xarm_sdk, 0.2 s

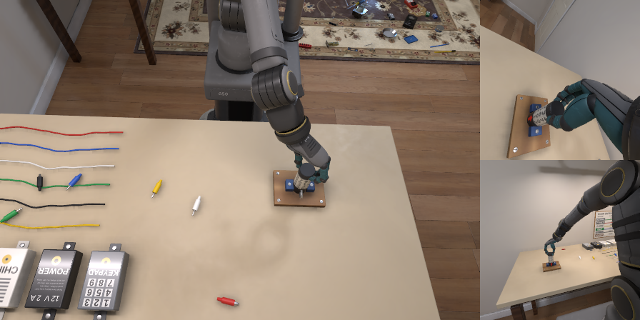R 489 160 105, 0 0 -100, 61 80 0, 24, tips 13 21 105, 20 58 105, 5 58 105. Base. Camera 786 17 677, -48 0 -88, -4 100 2
arm.set_servo_cartesian([489.2, 160.4, 104.6, -179.9, -0.2, 142.7])
arm.set_gripper_position(254)
arm.move_thumb(13.0, 21.3, 104.6)
arm.move_index(19.9, 57.7, 105.1)
arm.move_middle(4.8, 58.2, 105.1)
base.move(0.0, 0.0, 0.0)

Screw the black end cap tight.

arm.set_servo_cartesian([489.3, 160.3, 104.8, -179.9, -0.2, 120.5])
arm.set_gripper_position(98)
arm.move_thumb(15.1, 47.8, 94.5)
arm.move_index(18.3, 43.8, 101.1)
arm.move_middle(5.0, 44.3, 100.1)
base.move(0.1, 0.1, 0.0)
